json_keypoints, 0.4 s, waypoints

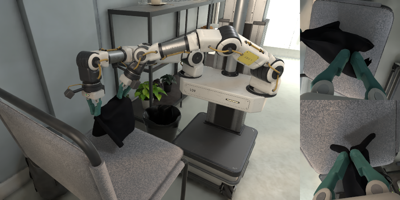R 631 -293 654, 8 5 -100, 0 -100 -5, 2. L 493 -286 664, 35 -35 -87, -93 0 -37, 2. Camera 1052 268 1075, -71 -51 -49, -58 81 -2
{"right": {"points": [622.1, -298.9, 773.0, 631.3, -282.0, 654.0, 631.4, -304.2, 653.0]}, "left": {"points": [451.4, -243.9, 768.7, 483.0, -285.9, 660.2, 503.7, -285.8, 668.5]}}

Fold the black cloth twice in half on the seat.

{"right": {"points": [611.9, -276.5, 768.3, 630.7, -284.8, 649.6, 631.0, -304.6, 652.7]}, "left": {"points": [456.0, -236.2, 764.6, 484.1, -287.3, 659.2, 502.8, -287.3, 666.1]}}
